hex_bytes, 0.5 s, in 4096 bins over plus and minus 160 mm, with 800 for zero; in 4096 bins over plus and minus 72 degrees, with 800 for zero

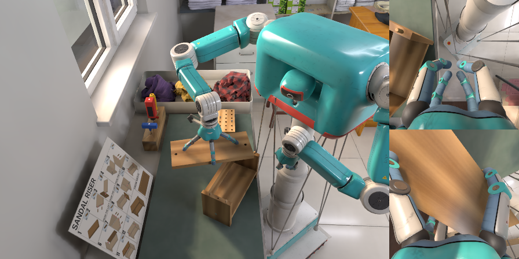R 6 816 771, 1 100 -1, 99 -1 10, 126, tips 0 -98 106, 69 0 123, 0 98 106, -69 0 123. L 287 898 752, 3 94 34, 76 -24 61, 17, tips 0 16 123, 16 0 123, 0 -15 123, -16 0 123. Base. Camera 1090, -5 68 73, 100 7 0

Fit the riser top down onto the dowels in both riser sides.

7139C092F800802559000800800800800800800800800800800800800800800800800800800DC0800800800800800800800800800800800800800800800
